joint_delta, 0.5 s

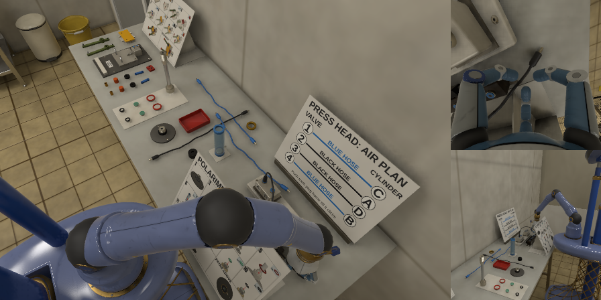R joints 36 51 12 94 -15 37 125, 509 -230 51, 1 0 -100, -78 -63 0, 28, tips 0 -22 133, 19 11 133, -19 11 133. Torso joints 593. Base. Camera 201 -321 982, 30 51 -81, 86 -50 0

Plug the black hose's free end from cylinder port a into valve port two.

R564570549383561668422501t500500500i500500500m500500500 B500500500
